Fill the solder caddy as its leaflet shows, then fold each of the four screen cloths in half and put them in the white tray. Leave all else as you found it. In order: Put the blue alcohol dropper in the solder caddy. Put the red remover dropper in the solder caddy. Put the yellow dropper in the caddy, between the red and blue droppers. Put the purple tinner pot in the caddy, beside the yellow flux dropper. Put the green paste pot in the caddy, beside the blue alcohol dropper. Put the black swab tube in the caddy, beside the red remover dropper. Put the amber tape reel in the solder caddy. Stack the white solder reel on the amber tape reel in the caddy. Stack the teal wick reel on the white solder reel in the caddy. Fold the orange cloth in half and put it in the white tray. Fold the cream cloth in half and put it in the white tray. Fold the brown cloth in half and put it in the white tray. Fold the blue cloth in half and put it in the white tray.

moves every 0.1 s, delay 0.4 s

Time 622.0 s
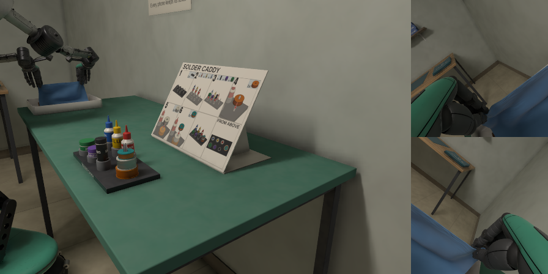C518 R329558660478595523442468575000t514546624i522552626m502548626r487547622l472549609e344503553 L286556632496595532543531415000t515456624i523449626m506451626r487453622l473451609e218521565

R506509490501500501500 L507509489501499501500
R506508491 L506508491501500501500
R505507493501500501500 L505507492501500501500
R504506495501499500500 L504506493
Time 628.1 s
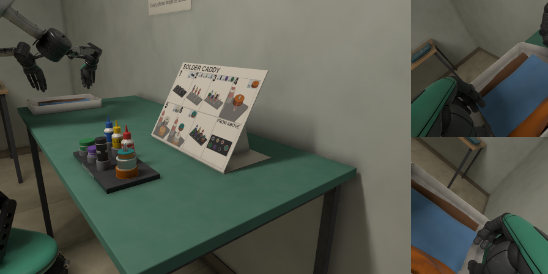C518 R345558641492599508442489581026t515526624i521567625m504568625r487568622l473570609e359506537 L300556614510598516538511408027t515474624i521432625m504433625r487432622l472430609e220511578

R500497500 L499497501
L499499500500500500500
R499499500 L500499500
hold
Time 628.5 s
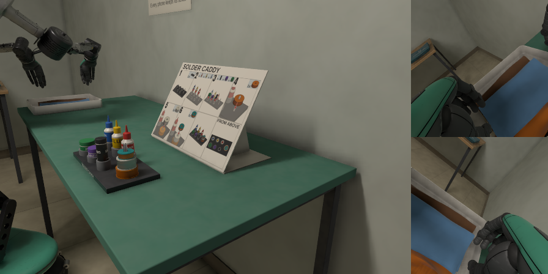C518 R344553641493600506443491582026t515526624i521567625m504568625r487568622l473570609e360504537 L299552615511598514538509408027t515474624i521432625m504433625r487432622l472430609e219510579

hold
R500499499500501500500t500497500i500503500m500503500r500504500l500504500 L499499500t500503500i500497500m500497500r500497500l500497500e498497503
R500498498t500491500i500509500m500509500r500509500l500509500 L497498501500501500500t500509500i500491500m500491500r500491500l500491500
R501497496501503501500t500486500i500514500m500514500r500511500l500513500 L493497502501502500500t500514500i500486500m500486500r500489500l500487500
R501496494502504501500t500483500i500517500m500516500r501513500l500516500 L490496503501502501500t500517500i500483500m500484500r501487500l500483500
